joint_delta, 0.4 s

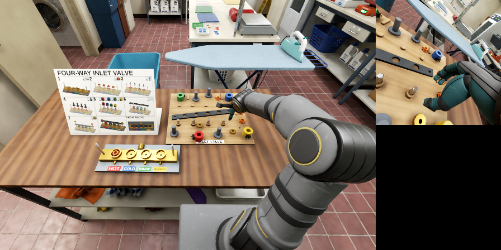R joints 44 16 44 112 -47 23 54, 540 -37 953, 6 7 -100, 94 -33 3, 41, tips 13 12 104, 20 66 105, 6 66 105. Torso joints 512. Base. Camera 17 159 1480, 65 1 -76, 1 -100 0

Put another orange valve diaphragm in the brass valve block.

R383620339397323566697501t500501500i500500500m500501500 B500500500
